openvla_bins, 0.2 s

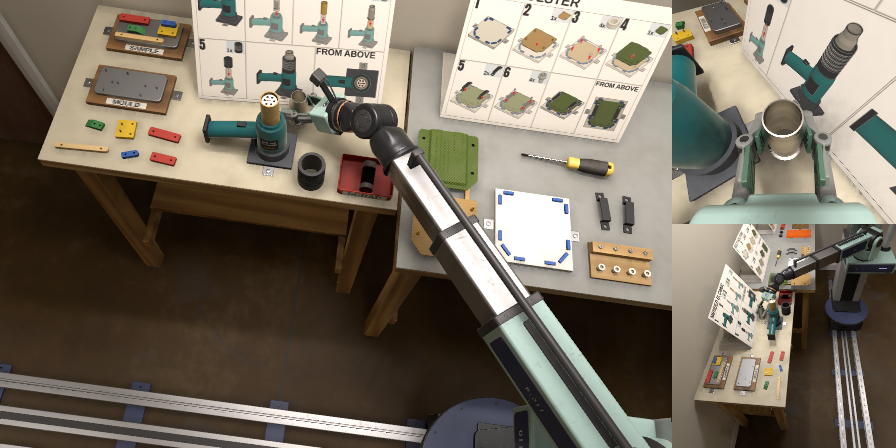R -90 -261 1209, -73 -26 64, 58 -73 36, 40. Base. Camera 1860, 7 -39 -92

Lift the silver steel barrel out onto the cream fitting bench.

128 128 129 128 128 128 4 128 128 128
